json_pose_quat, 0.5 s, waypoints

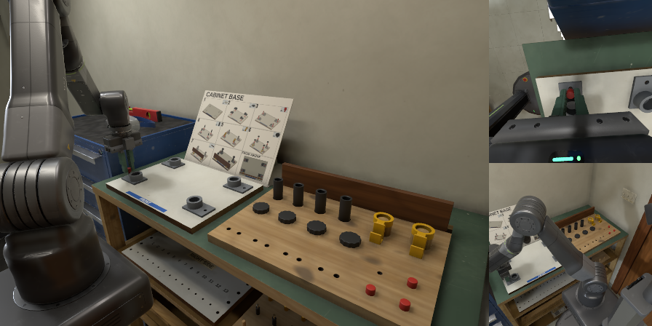R 402 360 56, 0 0 -100, 100 1 0, 14. Base. Camera -50 -575 443, 69 61 -37, 65 -76 -4
{"arm": {"position": [0.402, 0.360, 0.056], "rotation": [0.001, -0.703, -0.711, 0.002], "gripper": 0.014}, "base": [0.000, 0.000, 0.000]}

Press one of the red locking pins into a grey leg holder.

{"arm": {"position": [0.402, 0.360, 0.031], "rotation": [0.001, -0.703, -0.711, 0.001], "gripper": 0.000}}
